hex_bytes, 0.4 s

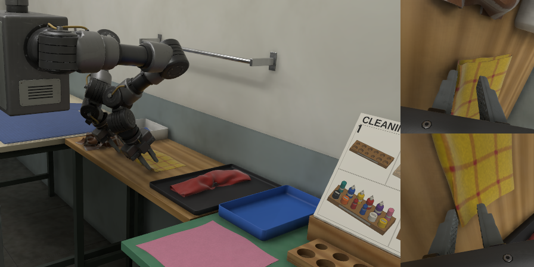R -145 565 1579, 46 81 36, 64 -59 50, 28. L -284 565 1756, 47 81 36, 63 -59 50, 28. Base. Camera 598, 1 27 96, 100 -5 0

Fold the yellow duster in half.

8078646BF91C7F77F7BF47F68706C49207F67F5BF3800800800
